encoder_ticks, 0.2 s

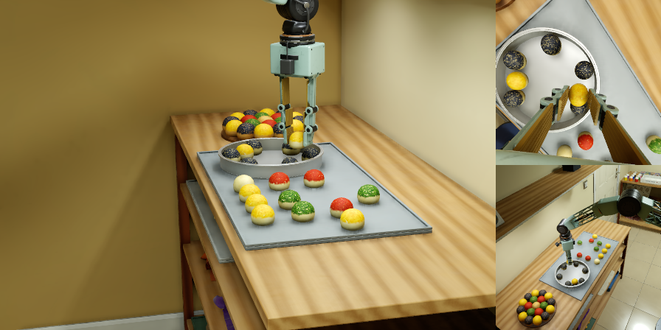R joints -12 66 58 0 56 -33, 1035 207 101, 0 -1 -100, 71 -71 0, 45. Torso joints 274. Base. Camera 521 -1830 630, 18 94 -28, 98 -19 -2
1914,2799,2707,2043,2688,1672,45,274,0,0,2048

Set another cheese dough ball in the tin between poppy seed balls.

1916,2798,2710,2049,2685,1667,44,274,0,0,2048
